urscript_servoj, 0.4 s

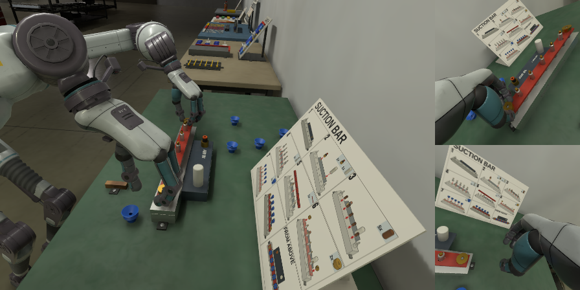R joints 135 43 -81 97 67 -84 57, 859 -166 183, 0 0 -100, 100 -7 0, 38, tips 21 29 153, 34 87 155, 9 87 154. L joints 139 67 -94 118 71 -68 47, 729 277 92, 0 2 -100, -99 16 0, 17, tips 23 -37 153, 34 -75 154, 8 -74 154. Torso joints 274. Base. Camera 1069 -444 497, -25 80 -54, 94 33 5
servoj([2.3589, 0.7452, -1.4133, 1.6858, 1.1679, -1.4717, 0.9965]) # right
rq_move(174) # right
set_thumb([0.021, 0.029, 0.153]) # right
set_index([0.034, 0.087, 0.155]) # right
set_middle([0.009, 0.087, 0.154]) # right
servoj([2.4265, 1.1626, -1.6415, 2.0658, 1.2452, -1.1897, 0.8124]) # left
rq_move(218) # left
set_thumb([0.023, -0.037, 0.153]) # left
set_index([0.034, -0.075, 0.154]) # left
set_middle([0.008, -0.074, 0.154]) # left
set_torso([0.274])
set_base([0.000, 0.000, 0.0000])

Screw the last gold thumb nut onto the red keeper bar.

servoj([2.3716, 0.7465, -1.4183, 1.6853, 1.1756, -1.4721, 0.9959]) # right
set_index([0.033, 0.087, 0.155]) # right
servoj([2.4247, 1.1874, -1.6382, 1.9732, 1.5507, -1.0326, 0.2277]) # left
rq_move(250) # left
set_thumb([0.023, -0.060, 0.145]) # left
set_index([0.032, -0.062, 0.150]) # left
set_middle([0.008, -0.063, 0.150]) # left
set_torso([0.270])
set_base([0.000, 0.000, -0.0002])
